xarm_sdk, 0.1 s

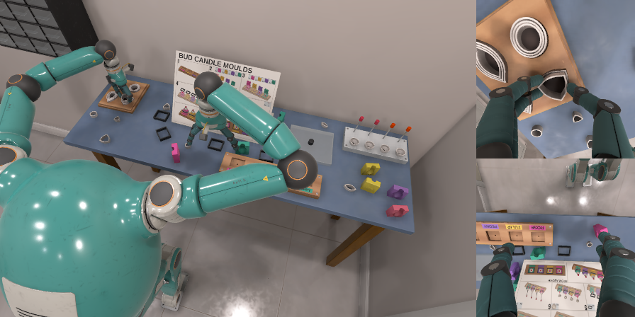R 332 -280 211, 0 0 -100, 0 100 0, 126, tips 0 -75 146, 12 74 147, -12 74 147. L 620 193 42, 1 -1 -100, -54 -84 0, 35, tips 0 25 145, 12 -27 147, -12 -27 146. Base. Camera -185 -442 929, 55 8 -83, 19 -98 3
right.set_servo_cartesian([332.4, -279.6, 211.1, 180.0, 0.1, -180.0])
right.set_gripper_position(850)
right.move_thumb(0.0, -74.9, 145.6)
right.move_index(11.5, 73.6, 146.7)
right.move_middle(-11.5, 73.6, 146.7)
left.set_servo_cartesian([620.1, 192.6, 42.4, 179.9, -0.7, -32.7])
left.set_gripper_position(233)
left.move_thumb(0.0, 25.0, 145.2)
left.move_index(11.5, -26.7, 146.5)
left.move_middle(-11.5, -26.7, 146.2)
base.move(0.0, 0.0, 0.0)

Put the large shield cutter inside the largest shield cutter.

right.set_servo_cartesian([332.2, -279.4, 210.9, 180.0, 0.1, -180.0])
left.set_servo_cartesian([620.0, 192.6, 41.6, 179.9, -0.7, -32.7])
left.set_gripper_position(241)
left.move_thumb(0.0, 26.0, 145.2)
left.move_index(11.5, -28.7, 146.5)
left.move_middle(-11.5, -28.7, 146.2)
base.move(-0.1, -0.1, 0.0)
